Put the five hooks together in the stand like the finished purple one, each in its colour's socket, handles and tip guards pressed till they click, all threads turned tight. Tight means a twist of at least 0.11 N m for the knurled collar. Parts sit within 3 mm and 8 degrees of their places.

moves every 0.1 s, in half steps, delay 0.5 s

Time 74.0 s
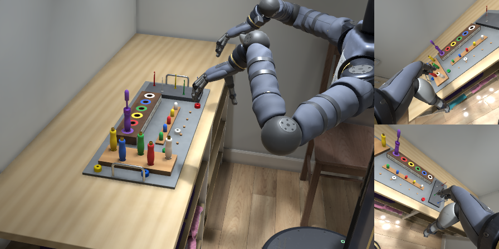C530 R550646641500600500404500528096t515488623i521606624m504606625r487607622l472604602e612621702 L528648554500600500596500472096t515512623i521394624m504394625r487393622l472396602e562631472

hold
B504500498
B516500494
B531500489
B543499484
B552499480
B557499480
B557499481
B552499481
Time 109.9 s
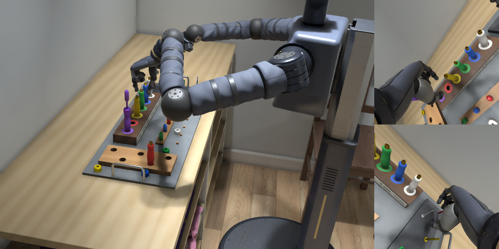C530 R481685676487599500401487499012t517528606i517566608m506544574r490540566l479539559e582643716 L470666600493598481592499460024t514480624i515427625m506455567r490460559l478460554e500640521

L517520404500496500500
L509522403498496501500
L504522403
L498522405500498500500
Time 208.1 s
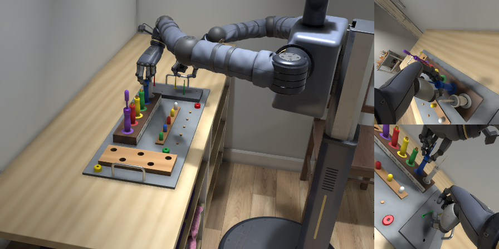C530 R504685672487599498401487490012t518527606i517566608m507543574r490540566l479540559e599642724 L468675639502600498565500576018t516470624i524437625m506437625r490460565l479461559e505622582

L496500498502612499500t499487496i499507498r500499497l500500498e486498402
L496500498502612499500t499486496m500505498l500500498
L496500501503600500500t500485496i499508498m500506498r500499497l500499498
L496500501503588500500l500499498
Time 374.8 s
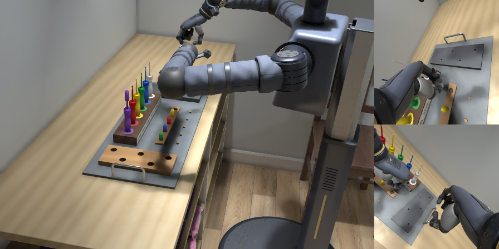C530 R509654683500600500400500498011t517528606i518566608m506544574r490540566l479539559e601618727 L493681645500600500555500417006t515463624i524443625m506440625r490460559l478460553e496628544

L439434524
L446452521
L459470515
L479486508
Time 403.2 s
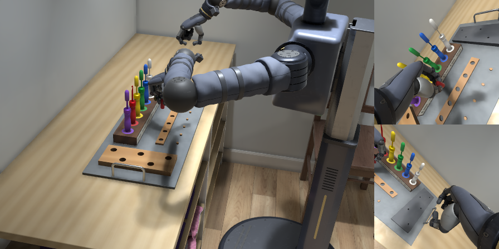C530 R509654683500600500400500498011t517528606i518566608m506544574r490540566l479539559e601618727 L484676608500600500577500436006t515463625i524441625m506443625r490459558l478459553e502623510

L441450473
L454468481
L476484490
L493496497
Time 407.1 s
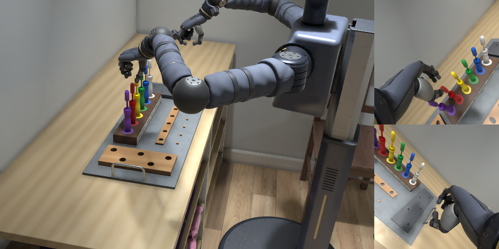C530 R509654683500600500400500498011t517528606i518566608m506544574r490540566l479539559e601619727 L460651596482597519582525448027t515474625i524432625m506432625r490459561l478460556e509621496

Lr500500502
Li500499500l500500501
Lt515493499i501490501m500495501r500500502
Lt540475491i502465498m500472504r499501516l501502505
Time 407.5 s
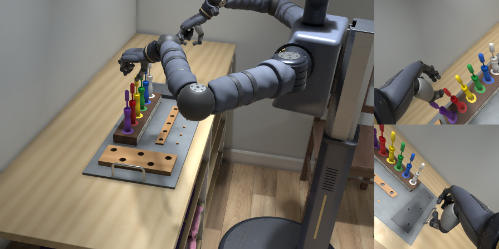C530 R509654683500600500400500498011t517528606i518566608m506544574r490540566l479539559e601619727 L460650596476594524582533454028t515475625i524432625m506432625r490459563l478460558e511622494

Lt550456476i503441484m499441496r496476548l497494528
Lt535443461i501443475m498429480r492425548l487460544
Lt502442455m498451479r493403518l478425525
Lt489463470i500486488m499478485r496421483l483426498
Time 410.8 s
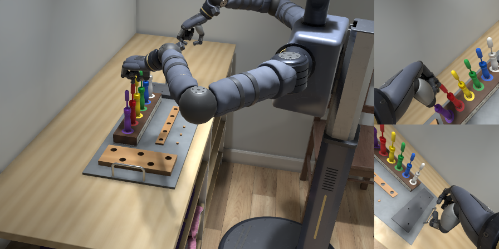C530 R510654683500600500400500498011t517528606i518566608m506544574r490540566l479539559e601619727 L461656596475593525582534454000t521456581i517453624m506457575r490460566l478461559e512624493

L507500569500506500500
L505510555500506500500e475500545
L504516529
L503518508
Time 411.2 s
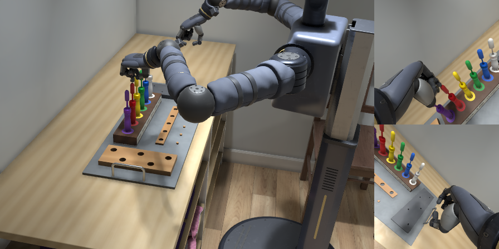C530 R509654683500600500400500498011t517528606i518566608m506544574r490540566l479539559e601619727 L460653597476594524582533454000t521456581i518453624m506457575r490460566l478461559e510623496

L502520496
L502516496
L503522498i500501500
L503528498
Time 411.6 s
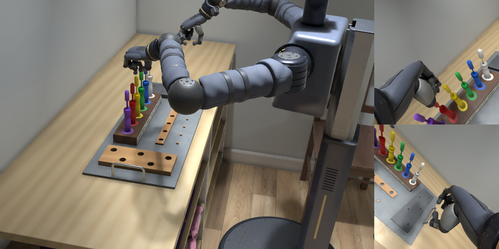C530 R509654683500600500400500498011t517528606i518566608m506544574r490540566l479539559e601620727 L462654611478594525580532449000t521456581i517452625m506457575r490460566l478461559e504623506

L500528497
hold
hold
hold
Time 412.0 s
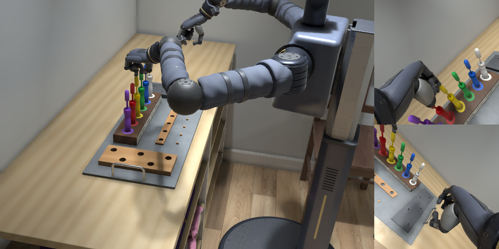C530 R509654683500600500400500498011t517528606i518566608m506544574r490540566l479539559e601619727 L462656610477594526580534450000t521456581i517452625m506457575r490460566l478461559e504625505

L498512497i500499500
L496498498
L497486500i500498501
L499478506i500498501
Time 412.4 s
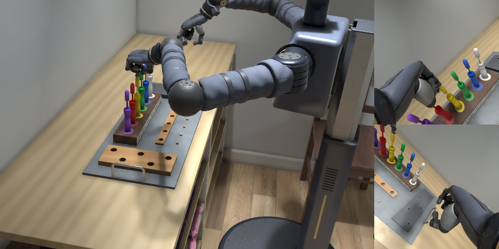C530 R510654683500600500400500498011t517528606i518566608m506544574r490540566l479539559e601620727 L463656611476593527579535450000t521456581i517453624m506457575r490460566l478461559e505625505

L507478534500504500500
L513486562500506500500e476488552
L512500565500506500500
L507512551498506501500
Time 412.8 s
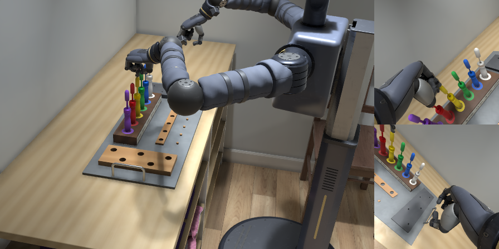C530 R509654683500600500400500498011t517528606i518566608m506544574r490540566l479539559e601620727 L462655610478594526580533450000t521457581i518454624m506457575r490460566l478461559e504624505

L504518526
L502518506
L502518499
L502516499
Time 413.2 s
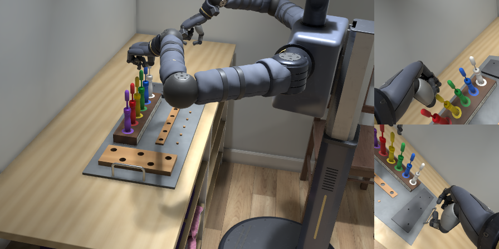C530 R509654683500600500400500498011t517528606i518566608m506544574r490540566l479539559e601619727 L464652621479594526578533447000t521456580i518452624m506457575r490460566l478461559e500623514

L502522499i499500500
L502528499
hold
L498526497
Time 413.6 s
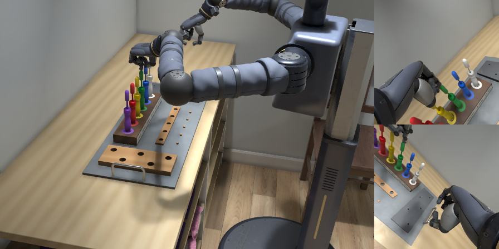C530 R509654683500600500400500498011t517528606i518566608m506544574r490540566l479539559e601619727 L465656624478594526577533446000t521456580i518452625m506457575r490460566l478461559e499625517

hold
L497526500498500497500
L497524500
L496512498
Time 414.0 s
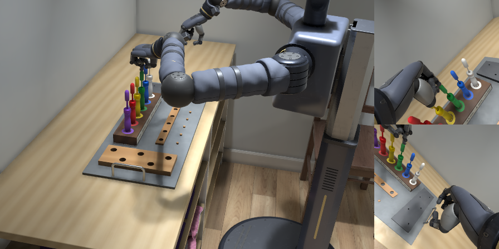C530 R510654683500600500400500498011t517528606i518566608m506544574r490540566l479539559e601619727 L466656625478594527577534446000t521456580i517452625m506457575r490460566l478461559e499626517

L496498498
L497486500
L499478506
L507478534500502500500
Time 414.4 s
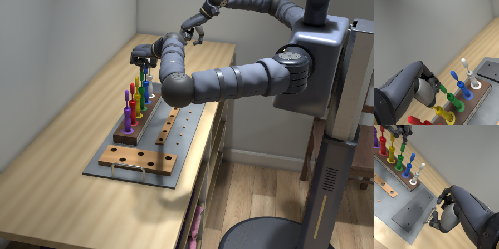C530 R510654683500600500400500498011t517528606i518566608m506544574r490540566l479539559e601620727 L466656625478593528577534446000t521456580i517452625m506457575r490460566l478461559e499626517

L513486562500506500500e484488553
L512500568500506500500
L508512553500504500500
L505518528
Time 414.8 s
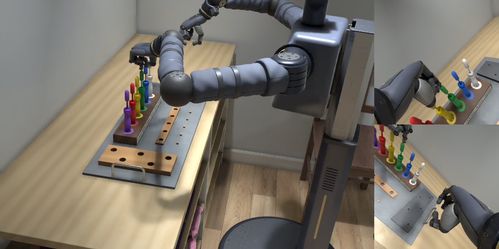C530 R509654683500600500400500498011t517528606i518566608m506544574r490540566l479539559e601620727 L465653626479594526577533446000t521456580i517452625m506457575r490460566l478461559e499624518

L502518506
L500516497
L502518499
L502522499
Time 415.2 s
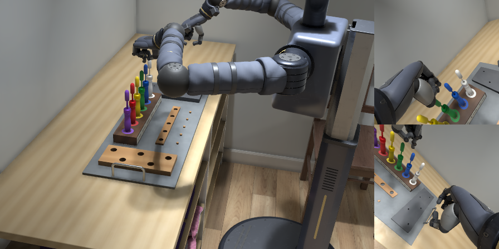C530 R509654684500600500400500498011t517528606i518566608m506544574r490540566l479539559e601620727 L467653638480594527575532443000t521456580i517452625m506457575r490460566l478461559e496623529

L500528497
L498528497
Li500501500
hold
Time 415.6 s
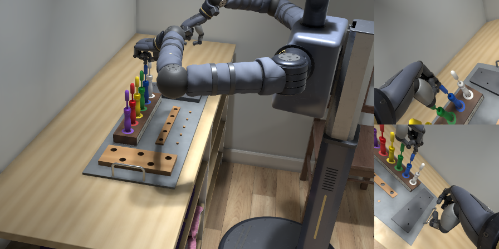C530 R509654683500600500400500498011t517528606i518566608m506544574r490540566l479539559e601620727 L468656639480594528575533443000t521456580i517452625m506457575r490460566l478461559e496625530

hold
L497512500
L497498500
L497486500i500502499
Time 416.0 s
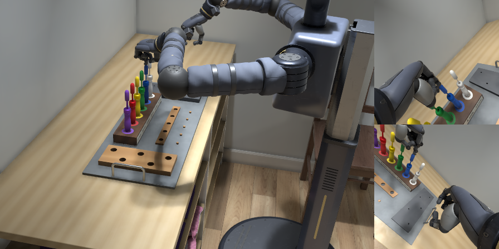C530 R510654683500600500400500498011t517528606i518566608m506544574r490540566l479539559e601620727 L468656639479593529575534443000t521456580i517451625m506457575r490460566l478461559e496626530

L499478506
L506478533500504500500
L513488562500506500500i500499501
L512500568500506500500e496498562
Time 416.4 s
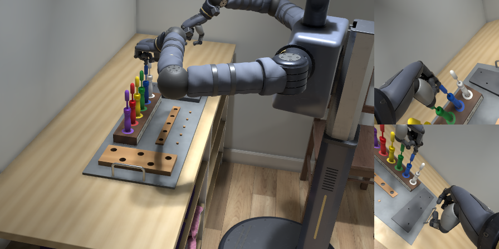C530 R509654683500600500400500498011t517528606i518566608m506544574r490540566l479539559e601620727 L468656639480594528575533443000t521456580i517452625m506457575r490460566l478461559e496626530

L507512554e498500546
L504518526501502502500
L502520506
L500516497
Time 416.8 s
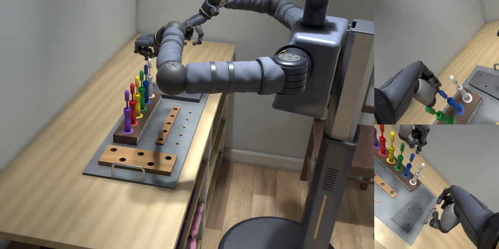C530 R509654683500600500400500498011t517528606i518566608m506544574r490540566l479539559e601620727 L469652646481594528574532441000t521456580i517453624m506457575r490460566l478461559e495624537

L503516498500500500500i500501500
L502522499
L502528499i500501500
hold
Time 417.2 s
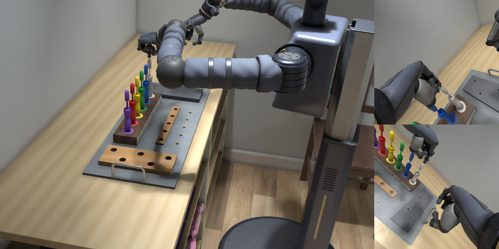C530 R509654683500600500400500498011t517528606i518566608m506544574r490540566l479539559e601620727 L470655653481594528572533439000t521456580i517452625m506457575r490460566l478461559e495625543

L498526497
hold
hold
L494512499i500501500
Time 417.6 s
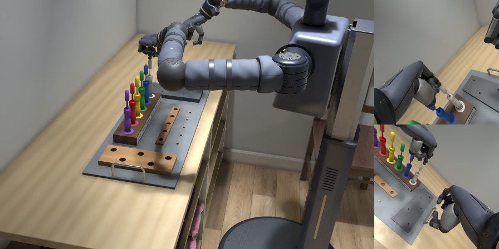C530 R510654683500600500400500498011t517528606i518566608m506544574r490540566l479539559e601619727 L471656653480593530572534440000t521456580i517453624m506457575r490460566l478461559e495626543

L494498499
L494486499
L500478493
L507476465497496500500e500480476
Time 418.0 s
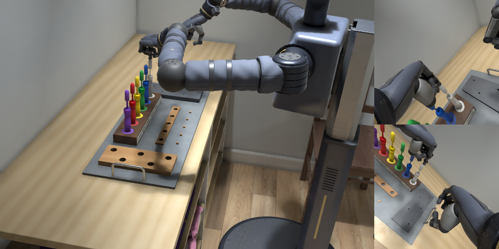C530 R510654683500600500400500498011t517528606i518566608m506544574r490540566l479539559e601620727 L471656653480593530572535440000t521456580i517452625m506457575r490460566l478461559e495627543

L512482435496492498500e501478450
L515486411494490495500
L514486396493486493500
L513482392493484493500
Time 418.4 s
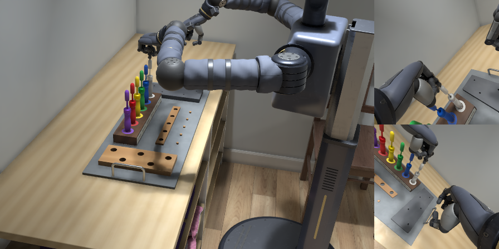C530 R509654683500600500400500498011t517528606i518566608m506544574r490540566l479539559e601620727 L470654653481594528572533439000t521456580i517453624m506457575r490460566l478461559e495625543

L513482392490484493500
L515482393489482491500e523478422
L513484392490480490500e528478426
L511484391490480490500e532482425
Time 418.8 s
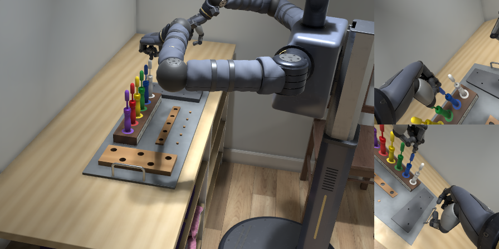C530 R509654683500600500400500498011t517528606i518566608m506544574r490540566l479539559e601620727 L473650634482596523578528444000t521456580i517454624m506457575r490460566l478461559e496621529

L511486391489480488500
L513486392489480488500
L513486392492482489500
L511486391493482490500
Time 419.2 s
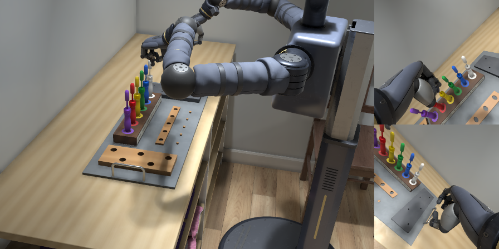C530 R509654683500600500400500498011t517528606i518566608m506544574r490540566l479539559e601620727 L476647610485598515587520454000t521456580i517454624m506457575r490460566l478461559e501617511

L512488390492482489500
L513490392493484490500
L513492395494486492500
L513498412495490494500
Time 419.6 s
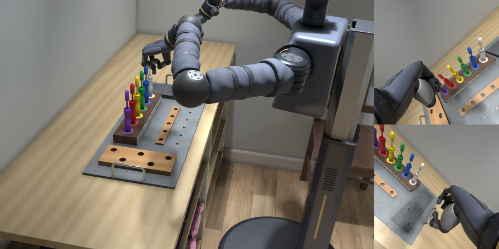C530 R509654683500600500400500498011t517528606i518566608m506544574r490540566l479539559e601620727 L479644586491599507594510466000t521456580i517454624m506457575r490460566l478461559e511616495

L511504436497494495500
L505506467498496497500
hold
hold
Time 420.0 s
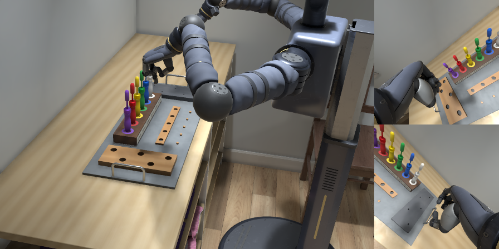C530 R509654683500600500400500498011t517528606i518566608m506544574r490540566l479539559e601620727 L482642562498600501597503478000t521456580i517454624m506457575r490460566l478461559e525617480

L498500501
hold
hold
hold
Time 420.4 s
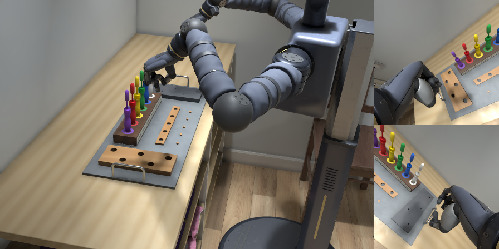C530 R509654683500600500400500498011t517528606i518566608m506544574r490540566l479539559e601620727 L484642553500600500598500481000t521456580i517454624m506457575r490460566l478461559e532618474

L500498500
hold
hold
hold
